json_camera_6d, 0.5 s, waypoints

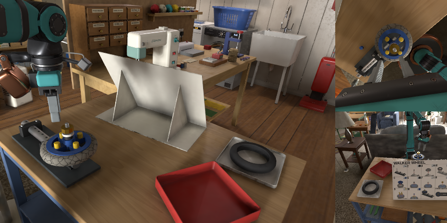R -293 2 624, -7 89 45, 35 44 -82, 44. Camera 488, 7 -89 -45
{"arm": {"position": [-0.293, 0.002, 0.624], "rotation": [0.932, -0.100, 0.348, 0.355, 0.443, -0.824], "gripper": 0.044}}

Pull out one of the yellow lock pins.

{"arm": {"position": [-0.288, 0.035, 0.603], "rotation": [0.620, -0.313, 0.719, 0.781, 0.331, -0.530], "gripper": 0.044}}
